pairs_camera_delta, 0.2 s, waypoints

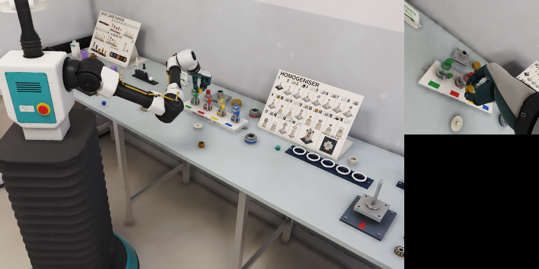R -11 -228 1915, -2 84 55, 70 -37 60, 16, tips 15 30 125, 24 60 126, 7 62 125, -10 41 62, -21 40 55. Base. Camera 1017, 2 -84 -55

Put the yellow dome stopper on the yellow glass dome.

position x=+68 y=-6 z=-19 rotation rx=+0.2 ry=+0.1 rz=+0.0 grip=-15 thumb thumb_x=+0 thumb_y=+6 thumb_z=-2 index index_x=+0 index_y=-2 index_z=-1 middle middle_x=+0 middle_y=-3 middle_z=-1 ring ring_x=+0 ring_y=+0 ring_z=+0 little little_x=+0 little_y=+0 little_z=+0 | base forward=+0 left=+0 turn_left=+0.0
